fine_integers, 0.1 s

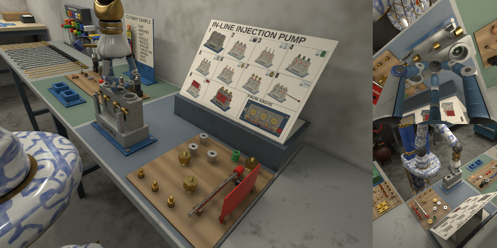R 411 103 981, 1 0 -100, 89 45 1, 29, tips 0 -22 146, 20 11 146, -19 11 147. Base. Camera 110 -453 1237, 63 56 -54, 69 -72 7
41119,10265,98078,16433,26645,22,2856,0,-2236,14628,1953,1108,14647,-1903,1109,14652,0,0,0

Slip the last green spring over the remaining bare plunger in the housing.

41914,8373,98956,16549,26573,20,3261,0,-2399,14633,2141,1200,14645,-2099,1207,14650,19,-6,4
